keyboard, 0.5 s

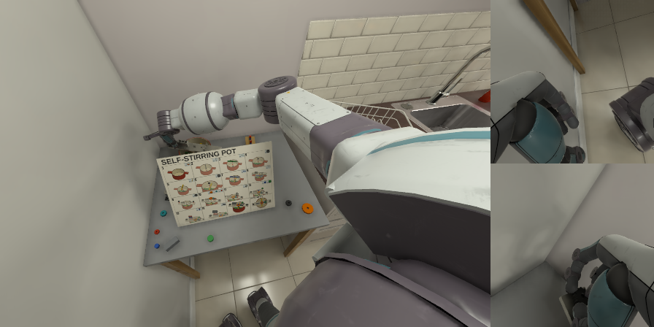R -393 644 650, -3 100 3, -52 -4 85, 0, tips 13 42 133, 36 69 134, 9 55 94. L -201 971 -176, 27 89 -36, 53 -45 -72, 30, tips 21 -33 153, 30 -83 154, 6 -83 155. Base. Head -36 51. Camera 1532, 0 78 63, 100 0 0

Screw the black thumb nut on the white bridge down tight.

R> z2 thumb 9 -3 0 index -6 3 0
